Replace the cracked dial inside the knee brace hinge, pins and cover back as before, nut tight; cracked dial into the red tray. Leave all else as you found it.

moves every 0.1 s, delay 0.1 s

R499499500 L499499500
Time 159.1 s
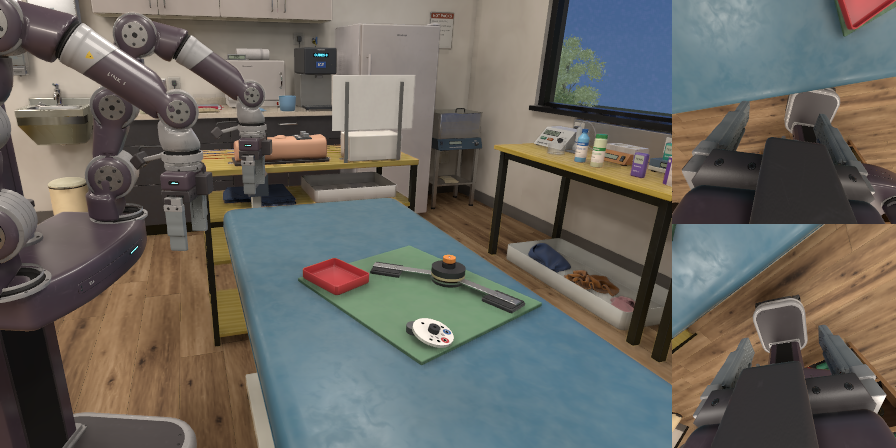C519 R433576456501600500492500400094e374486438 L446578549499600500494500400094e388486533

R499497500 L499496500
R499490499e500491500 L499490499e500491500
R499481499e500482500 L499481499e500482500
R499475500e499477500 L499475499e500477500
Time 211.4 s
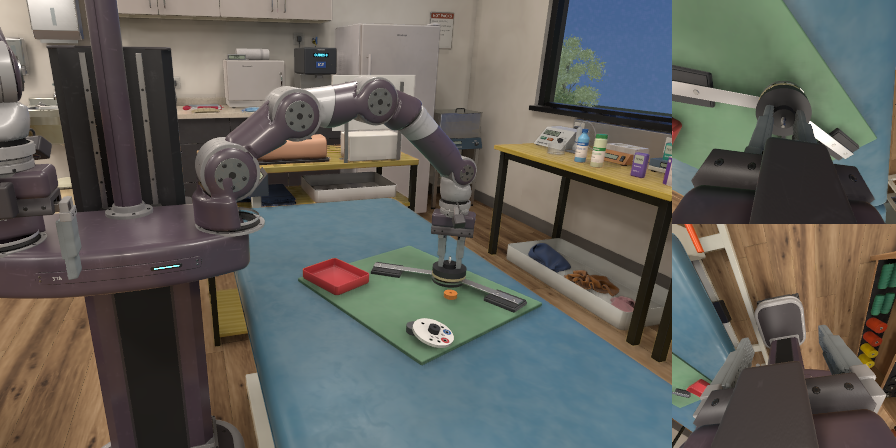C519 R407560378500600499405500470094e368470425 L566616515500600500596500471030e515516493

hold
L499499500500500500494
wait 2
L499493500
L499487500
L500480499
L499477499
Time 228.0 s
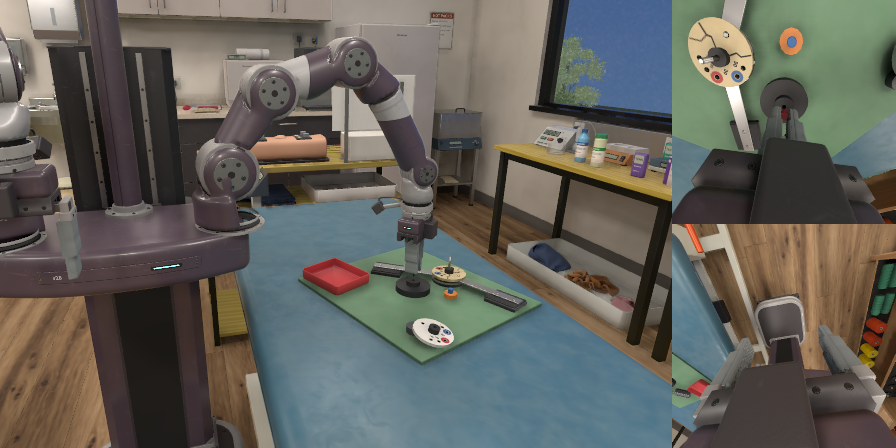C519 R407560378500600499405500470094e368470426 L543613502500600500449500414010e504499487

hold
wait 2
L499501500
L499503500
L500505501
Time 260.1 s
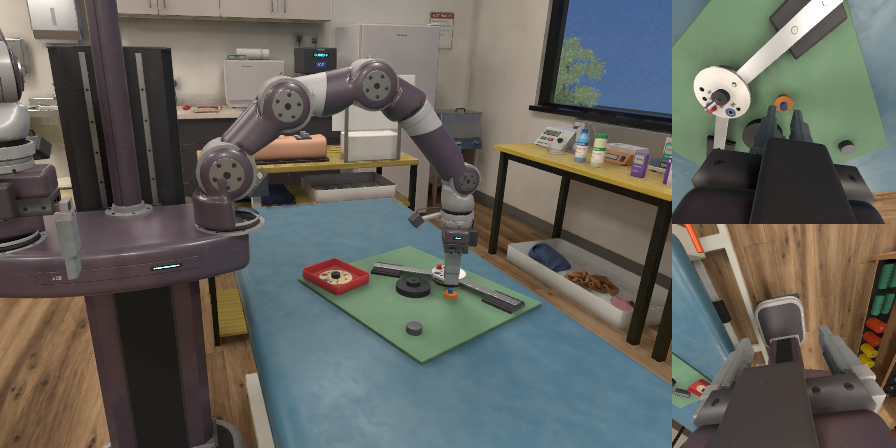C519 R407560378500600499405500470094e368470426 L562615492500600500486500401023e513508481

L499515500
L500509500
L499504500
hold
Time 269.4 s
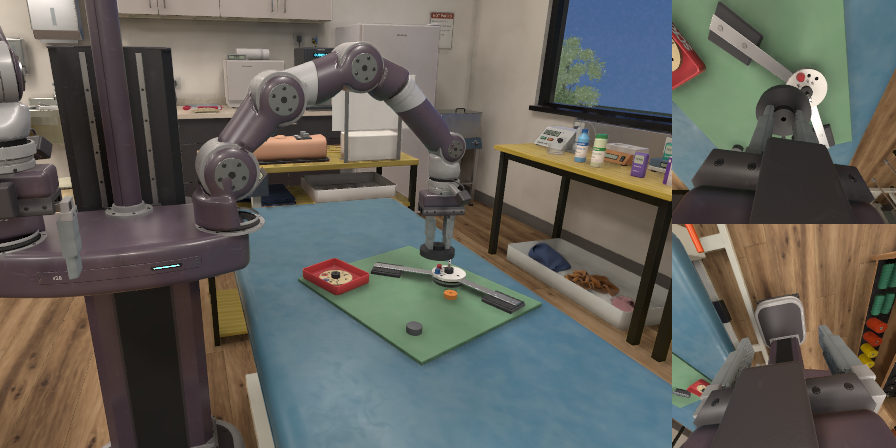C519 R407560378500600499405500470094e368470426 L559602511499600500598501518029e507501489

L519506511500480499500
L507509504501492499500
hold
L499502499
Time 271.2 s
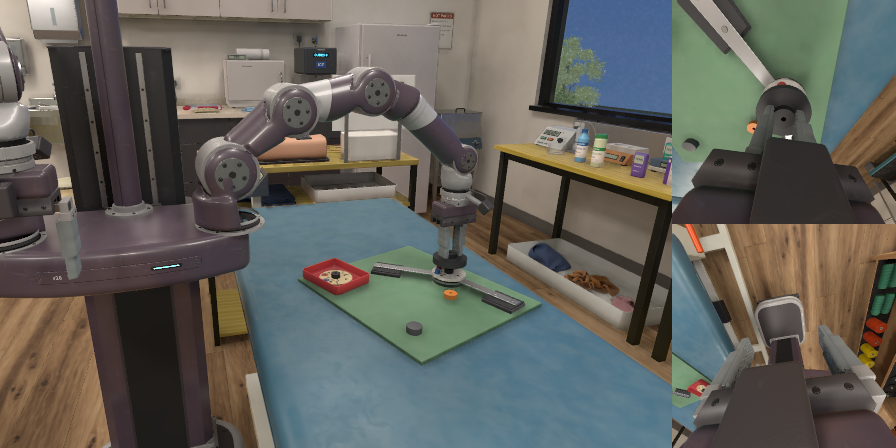C519 R407560378500600499405500470094e368470426 L566609515500600500591500541029e513512492

L499504500
L499504500
L499504500
L500504499
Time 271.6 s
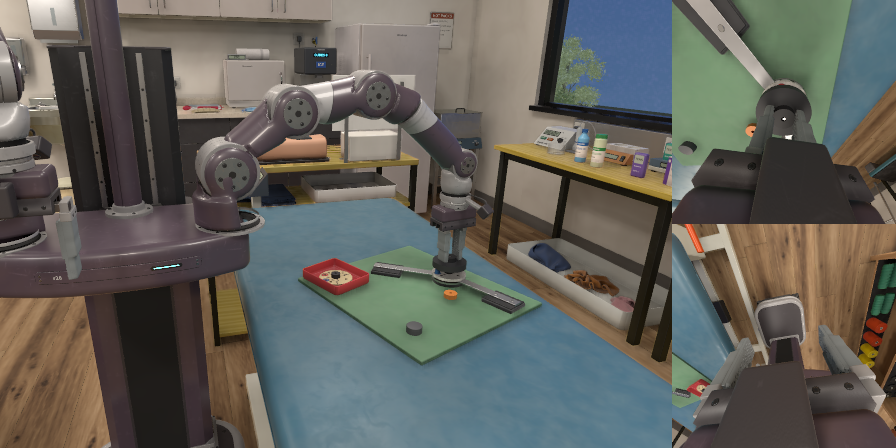C519 R407560378500600499405500470094e368470426 L566612515500600500591500541029e514513493

L500505500
L499506500
L499505500
L499503499
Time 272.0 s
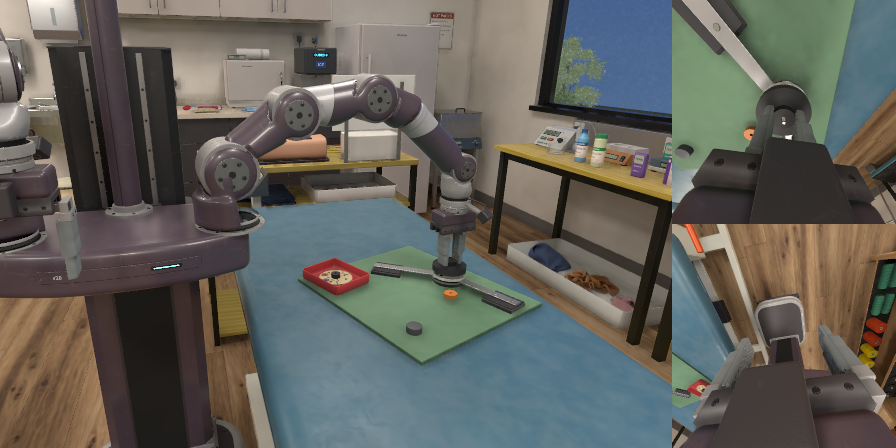C519 R407560378500600499405500470094e368470426 L566614515500600500591500541029e514515493

L499502499
hold
L499499500
hold
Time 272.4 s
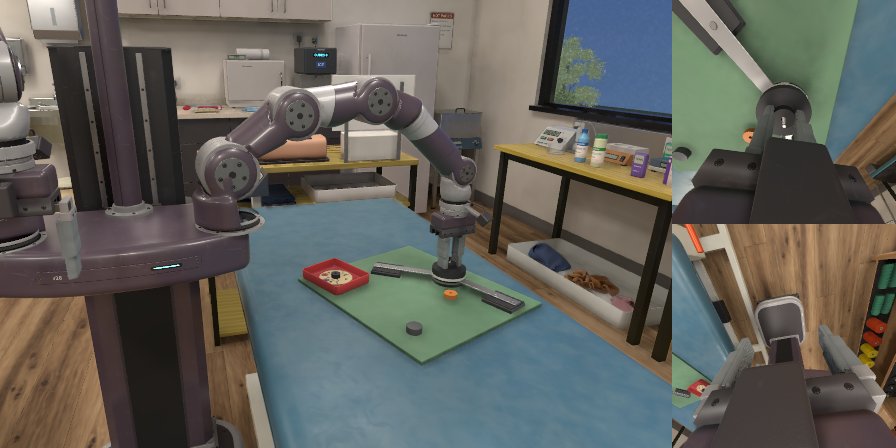C519 R407560378500600499405500470094e368470426 L566616515500600500591500541029e515516493

hold
L499499500500500500515
hold
hold
hold
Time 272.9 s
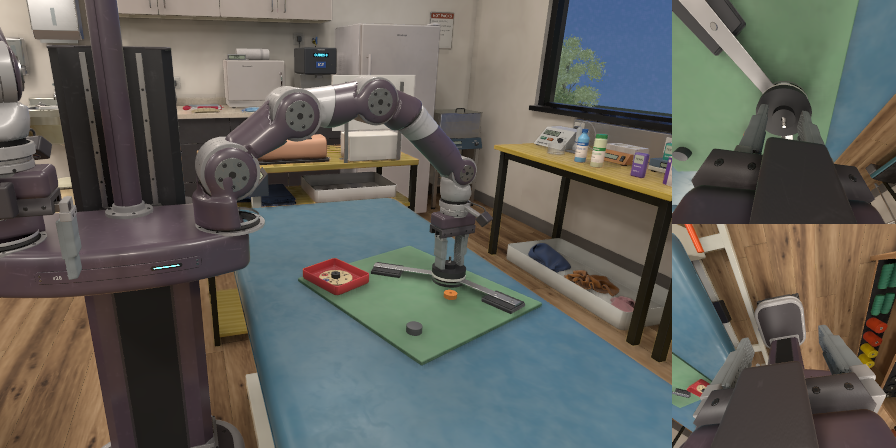C519 R407560378500600499405500470094e368470426 L566616515500600500591500541044e515516493

L500496499
L499490499
L498483495500497499500
L497477487500492499500
L495479473499484500500
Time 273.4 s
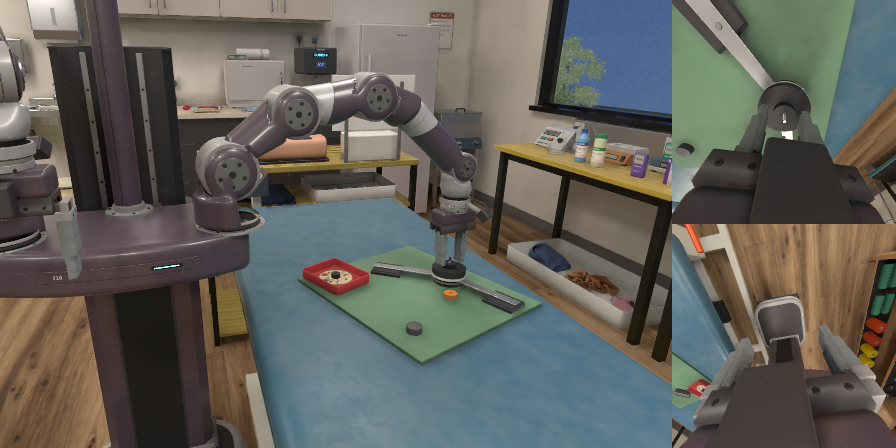C519 R407560378500600499405500470094e368470426 L566612514500600500590500543044e514513492

L492488459499475501500
L491501455499469501500
L492511459500468500500
L495515472500473500500
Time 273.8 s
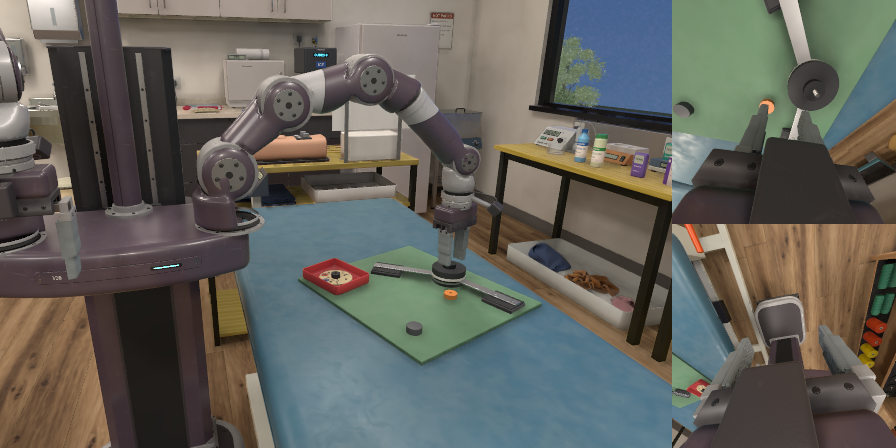C519 R407560378500600499405500470094e368470426 L564607500500600500572500569044e512506484

L497515486499481500500
L498511496499490500500
hold
hold
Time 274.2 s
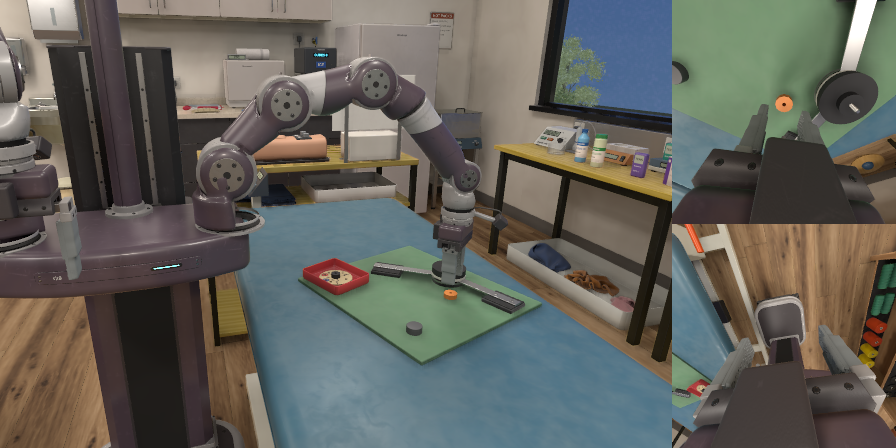C519 R407560378500600499405500470094e368470426 L563614492500600500549500587044e513508480

hold
L500504500
L500510500
L499517500
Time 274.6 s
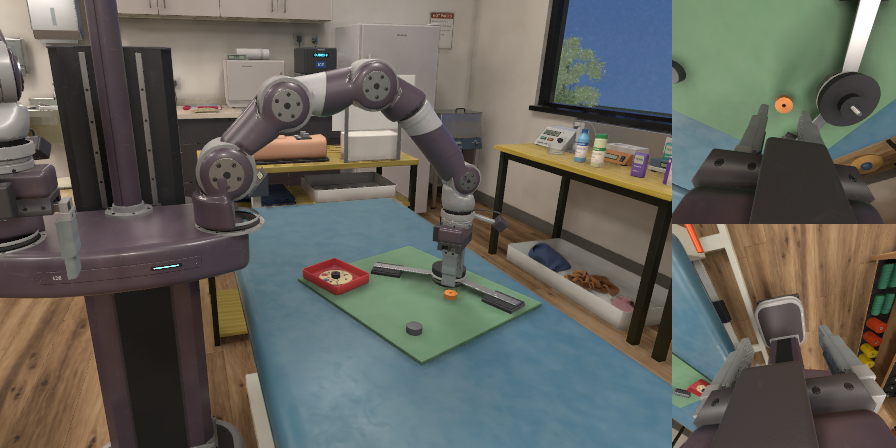C519 R407560378500600499405500470094e368470426 L563615492500600500549500587044e513508481

L499521500
L499519500
L499512500
L499505500
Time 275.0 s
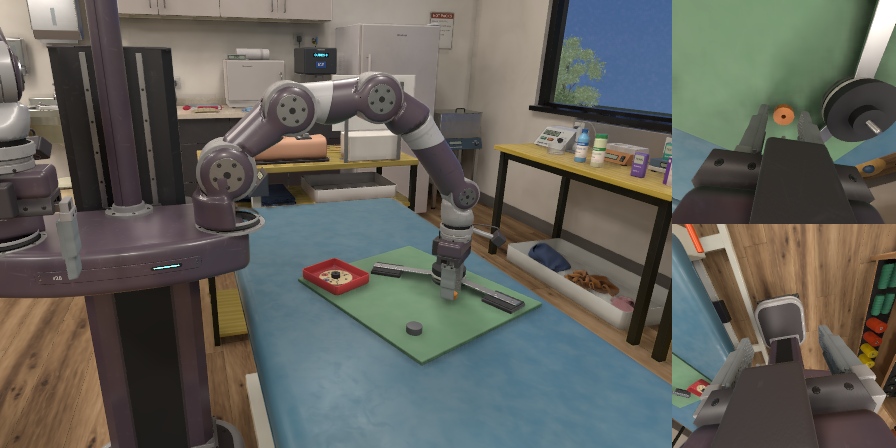C519 R407560378500600499405500470094e368470426 L563623492500600500549500587044e516514481

L499501500
hold
L499499500500500500480
hold
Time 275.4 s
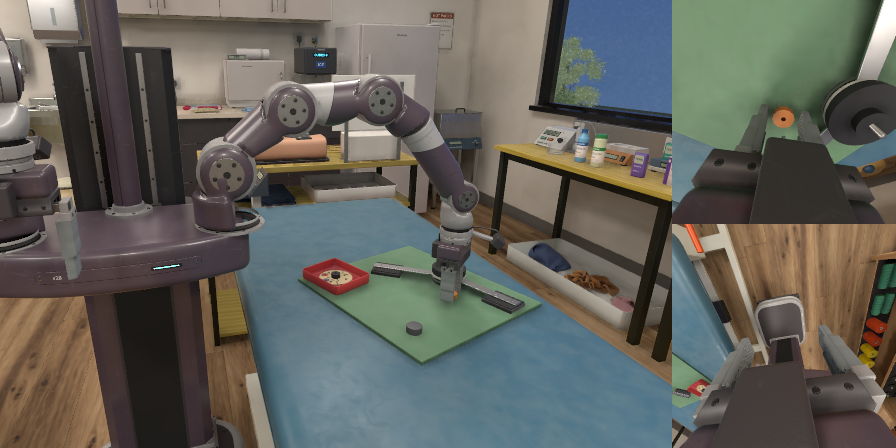C519 R407560378500600499405500470094e368470426 L563624492500600500549500587041e516515481

hold
hold
L499499500500500500493
L499499500500500500504
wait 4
L499493500
L499485500
L499471500
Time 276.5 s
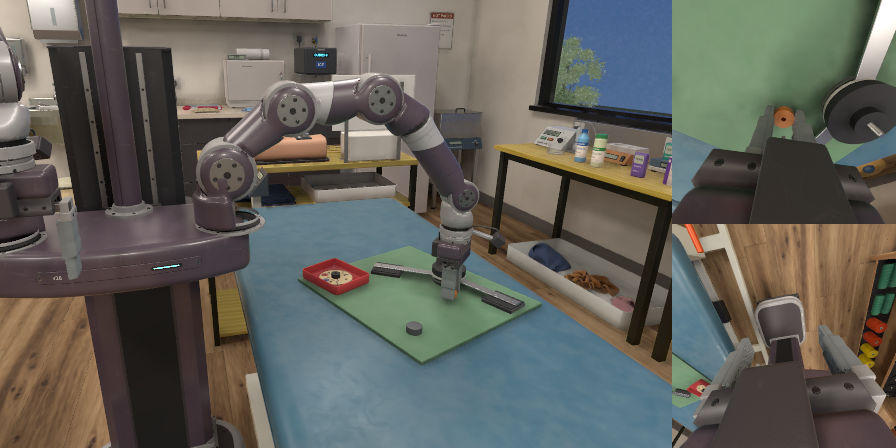C519 R407560378500600499405500470094e368470426 L563622492500600500549500587029e516514481

L499461501500498500500
L500458510500491500500
L503462522500483500500
L506476535499473501500
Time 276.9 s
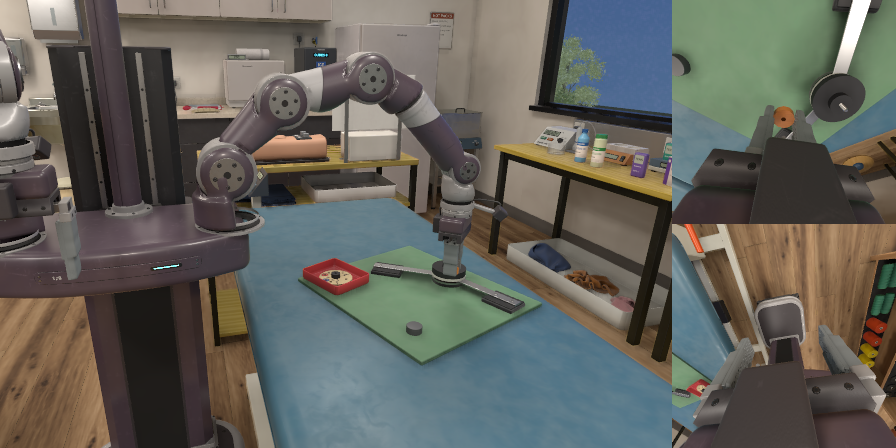C519 R407560378500600499405500470094e368470426 L563607495501600500541500591029e512505481

L507490543500466501500
L507500542500466500500
L506503535501471499500
L503506521501483499500
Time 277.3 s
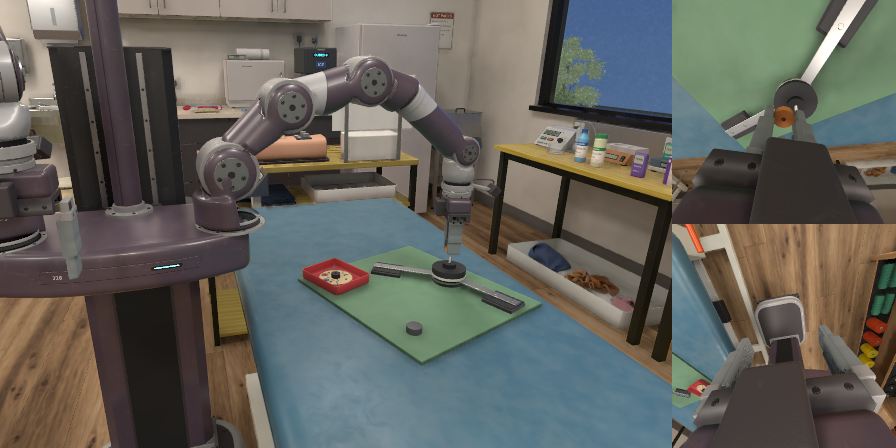C519 R407560378500600499405500470094e368470426 L566604512500600499497501600029e511507489

L500508507501494500500
L499505500
L499501499500500500500
hold
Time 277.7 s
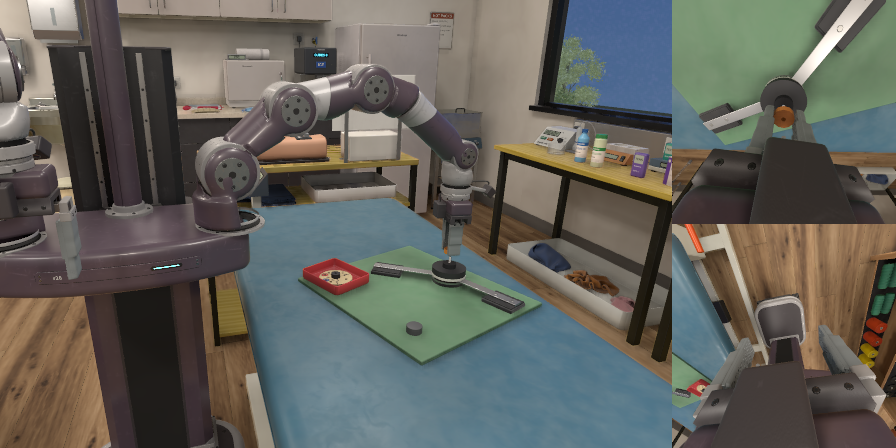C519 R407560378500600499405500470094e368470426 L566607515500600500487500599029e513511492

hold
L499500499
L500502499
L500504499
L499505500
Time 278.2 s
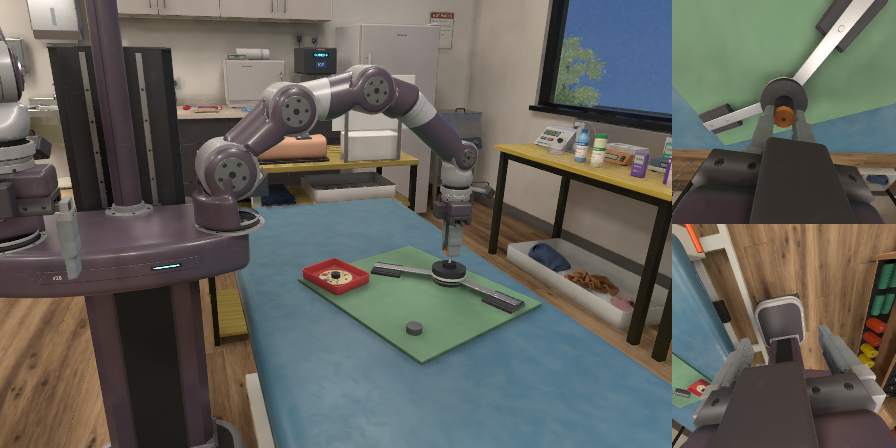C519 R407560378500600499405500470094e368470426 L566607515500600500487500599029e513511492

L499505500
L499505500
L499505500
L499505500
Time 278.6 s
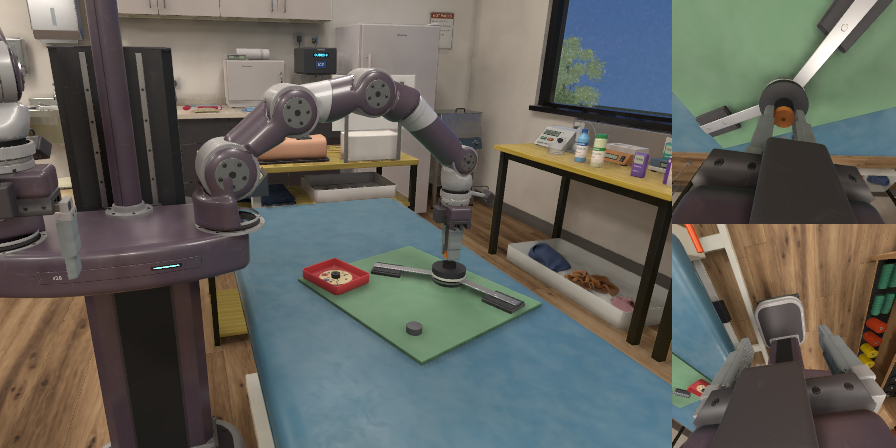C519 R407560378500600499405500470094e368470426 L566610515500600500487500599029e513512493

L500503500
hold
hold
L499501499500502499500
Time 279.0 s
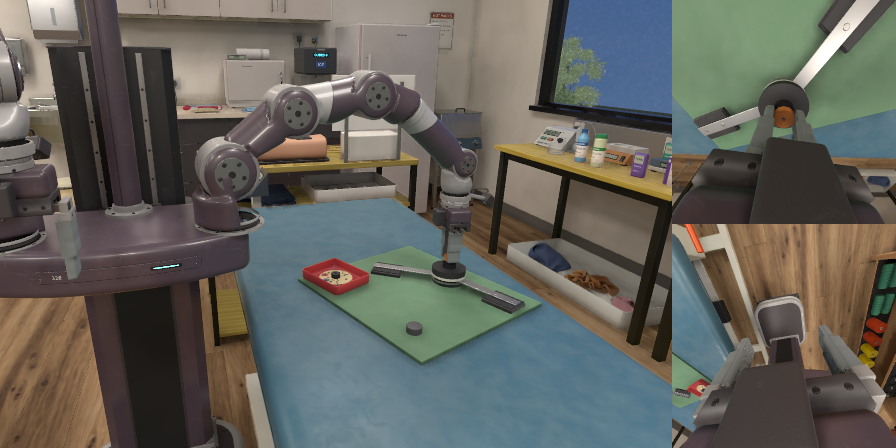C519 R407560378500600499405500470094e368470426 L566611515500600500487500599029e514514493

L499502500500508499500
L499502500500526500500
L499503500501544500500
L499503499501555500500
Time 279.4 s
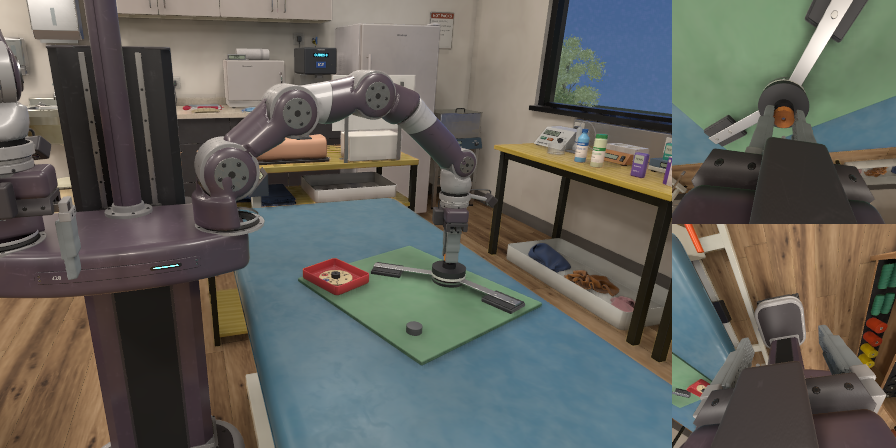C519 R407560378500600499405500470094e368470426 L566611515500600500512500599029e514513493

L499504499501557500500
L499504499501557500500
L499505499501557500500
L499505499501557501500
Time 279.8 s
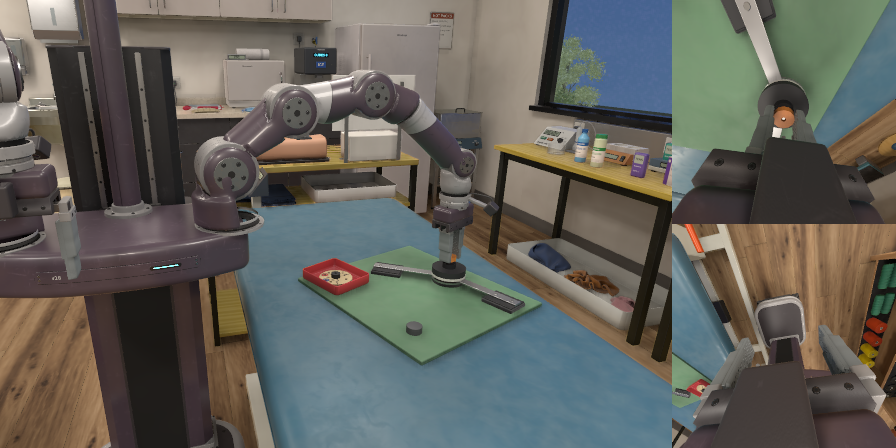C519 R407560378500600499405500470094e368470426 L566611515501600500580499560029e514514493

L499505499501557501500
L499505499500558500500
L499505499500558500500
L499505499500557501500
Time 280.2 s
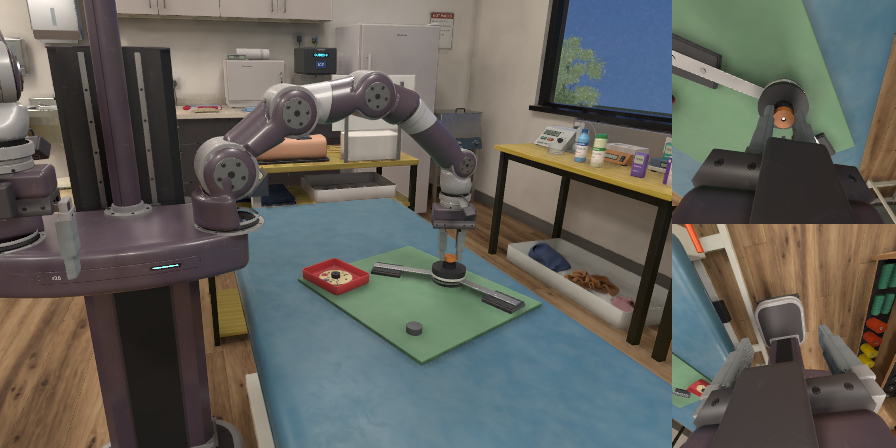C519 R407560378500600499405500470094e368470426 L566611515501600500598499483029e514514493

L499505499501557501500
L499504499501557500500
L499504499500557500500
L499504499500557500500
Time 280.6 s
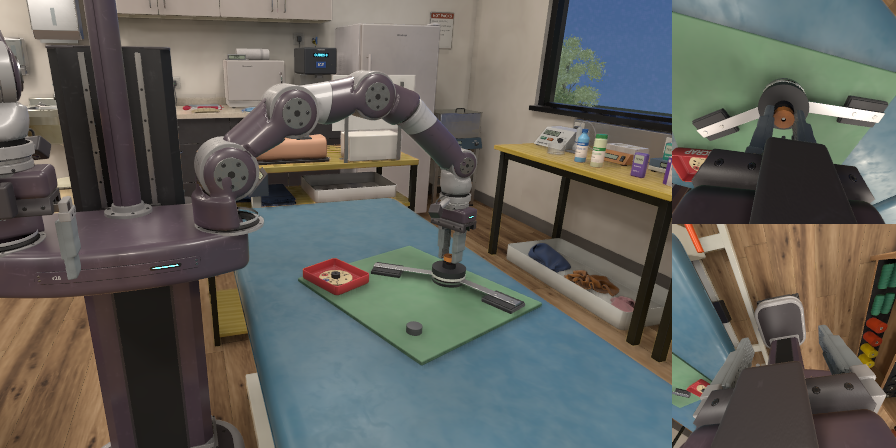C519 R407560378500600499405500470094e368470426 L566611515501600500555500416028e514514493

L499504499501557500500
L499504499501557500500
L499504499501557501500
L499504500501558501500
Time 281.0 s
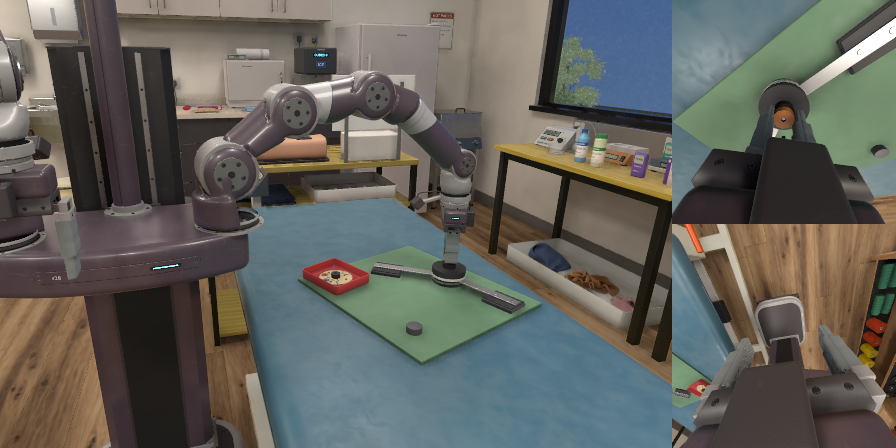C519 R407560378500600499405500470094e368470426 L566612515501600500477500403028e514514493

L499504500501557500500
L499504500501557500500
L499504500501557500500
L499504500501558500500
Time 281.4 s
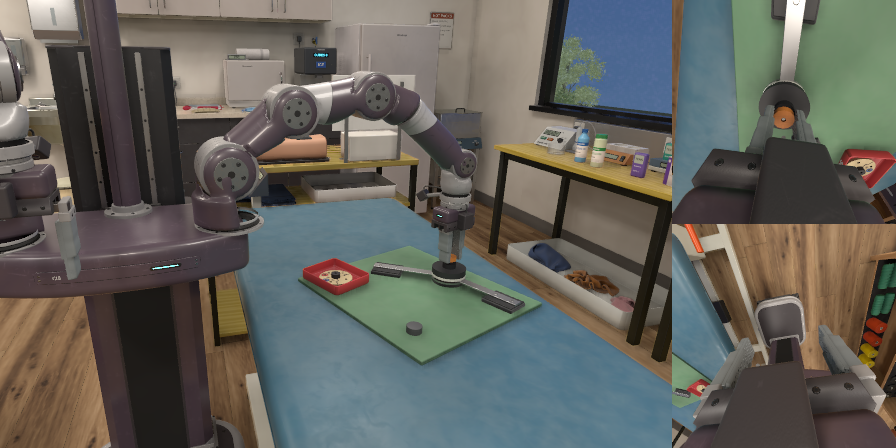C519 R407560378500600499405500470094e368470426 L566612515500600500413500450028e514514493

L499503500500558500500
L499503500501557500500
L499502500501557500500
L499502500501557500500
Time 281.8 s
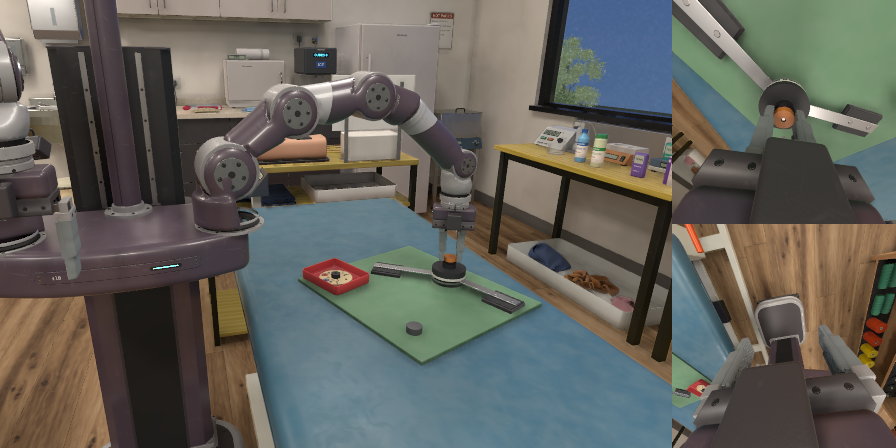C519 R407560378500600499405500470094e368470426 L566612515500600500404500529028e514514493

L499502500500554500500
L499501500500535500500
hold
hold
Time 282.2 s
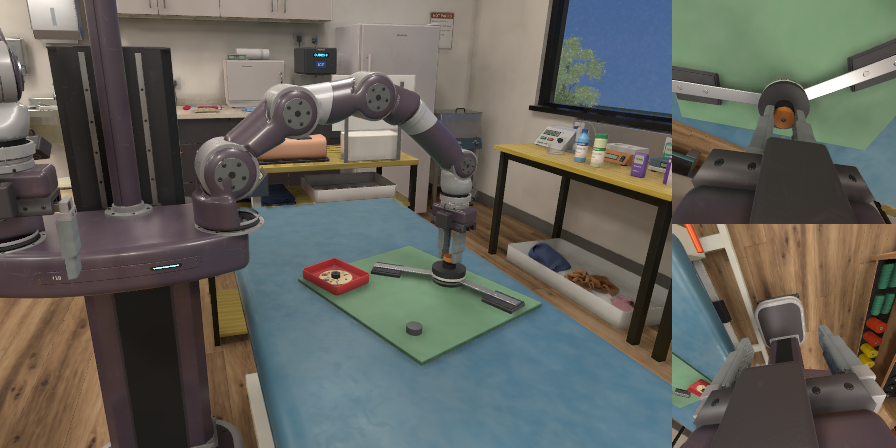C519 R407560378500600499405500470094e368470426 L566612515500600500438500579028e514514493

hold
L499499500
hold
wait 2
L499499500500500500510
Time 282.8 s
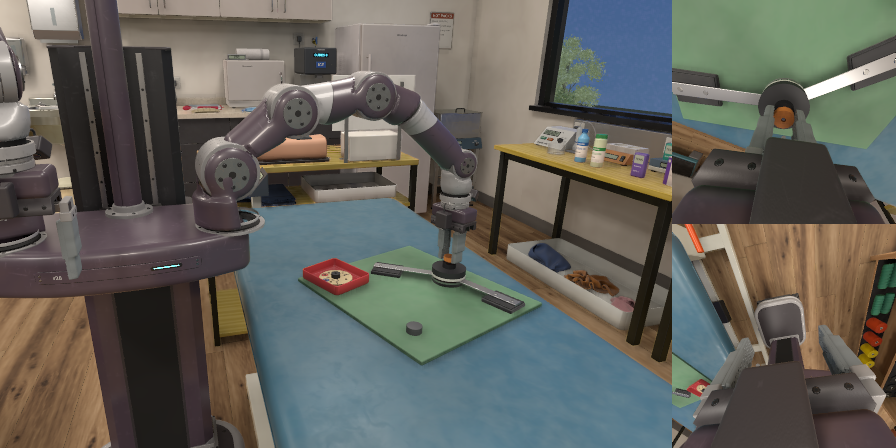C519 R407560378500600499405500470094e368470426 L566612515500600500439500579028e514514493

hold
hold
hold
L500499499500492500500
